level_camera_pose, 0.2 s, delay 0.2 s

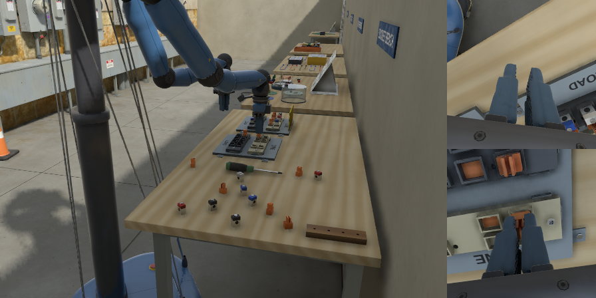R 157 502 1608, 0 100 0, 26 0 97, 9. L 5 467 1855, 0 100 1, 82 0 57, 14. Base. Camera 564, 0 34 94, 100 0 0
R539626652500600500526500597009 L501617714500600501582500557014 B500500500

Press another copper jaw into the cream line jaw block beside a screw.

R539630652500600500526500597000
